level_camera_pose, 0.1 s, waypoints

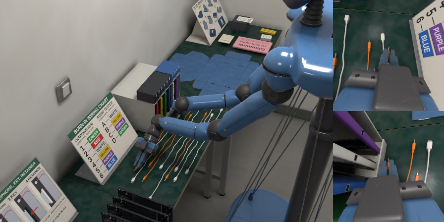R 67 1363 1776, -2 64 77, 98 17 -12, 8. L -144 1362 1326, -44 65 -62, -82 0 58, 8. Base. Camera 1395, 0 62 79, 100 1 0
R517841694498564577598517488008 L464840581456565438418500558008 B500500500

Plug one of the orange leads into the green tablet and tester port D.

R522826689493564576600507503000 L475825584445565447431500572000
